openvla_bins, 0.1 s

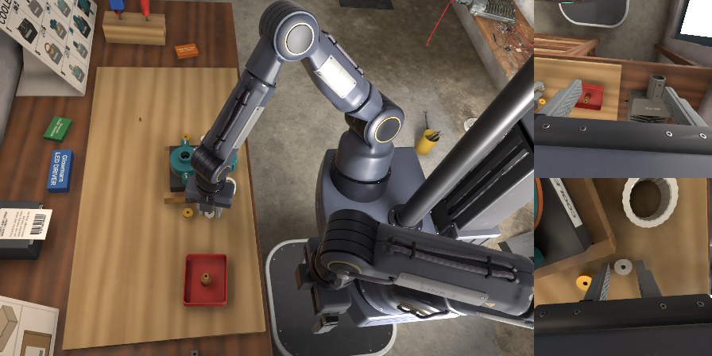R -149 84 1087, -13 52 84, 98 18 4, 35. L 80 201 734, -12 52 84, 12 85 -51, 110. Base. Camera 1013, 12 -52 -84

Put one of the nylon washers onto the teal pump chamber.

128 129 129 128 128 128 81 128 128 128 128 128 128 255 128 128 128
